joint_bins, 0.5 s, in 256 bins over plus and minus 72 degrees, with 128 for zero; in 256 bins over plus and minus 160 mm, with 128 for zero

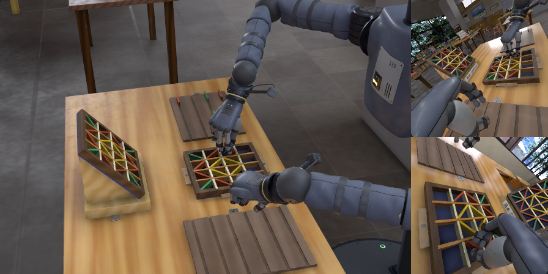R joints 91 51 -110 113 62 -37 30, 515 -127 35, 5 1 -100, 70 71 4, 5, tips 15 36 125, 24 56 125, 6 56 126, -11 42 56, -22 42 51. L joints 59 62 -63 98 112 -48 -32, 541 203 93, -1 -34 -94, -58 77 -27, 24, tips 15 -27 124, 24 -66 125, 6 -66 126, -10 -40 66, -21 -39 60. Torso joints 622. Base. Camera 832 1222 929, -16 -84 -53, -98 20 -3

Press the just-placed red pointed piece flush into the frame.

132 127 130 127 135 121 131 34 128 127 128 127 130 128 128 131 127 128 126 133 128 126 133 128 128 128 128 128 128 128 63 128 128 128 128 128 128 128 128 128 128 128 128 128 128 128 128 128 128 128
